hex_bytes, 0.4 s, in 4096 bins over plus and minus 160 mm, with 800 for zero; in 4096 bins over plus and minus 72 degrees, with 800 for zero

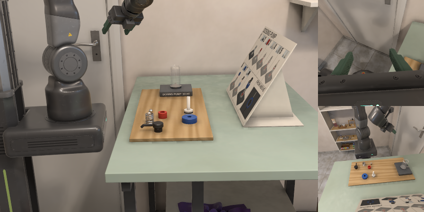R -166 193 1501, -48 61 63, 85 13 52, 80. Camera 475, -1 31 95, 100 3 0

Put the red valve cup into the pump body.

4A99B75D154E8159E245D
